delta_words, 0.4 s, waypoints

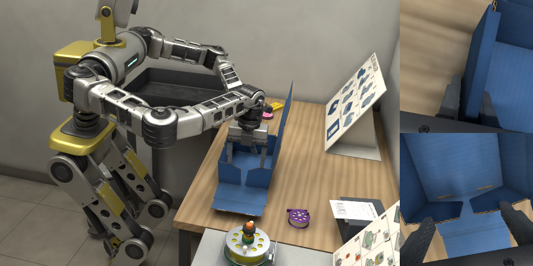R 157 678 1088, 1 100 0, 97 -1 -22, 87. L 212 755 1293, 32 94 -7, -22 0 -97, 15. Base. Camera 775, 1 47 88, 100 -3 0

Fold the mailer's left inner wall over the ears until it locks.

R right 1 down 14 tipaway 0 close 5 L right 1 down 15 away 1 tipright 1 B500500500
